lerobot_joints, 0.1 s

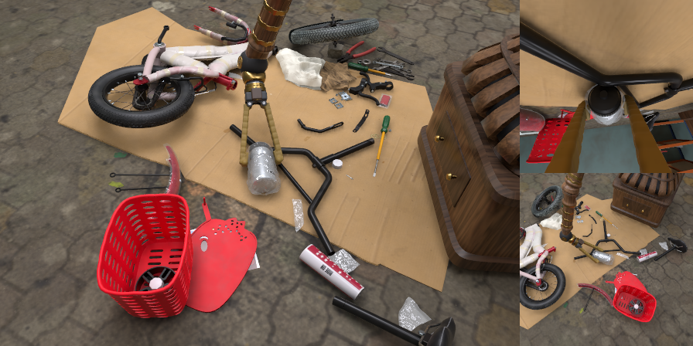R joints 23 103 58 48 67 17, 800 -91 48, -15 81 -58, -98 -18 0, 85. Camera 759 865 1033, 3 -67 -74, -100 -6 1
{"j1.pos": 22.8, "j2.pos": 102.8, "j3.pos": 58.1, "j4.pos": 48.4, "j5.pos": 66.7, "j6.pos": 17.4, "grip.pos": 61}

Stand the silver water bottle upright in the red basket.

{"j1.pos": 22.9, "j2.pos": 102.3, "j3.pos": 58.8, "j4.pos": 48.5, "j5.pos": 66.6, "j6.pos": 17.2, "grip.pos": 44}
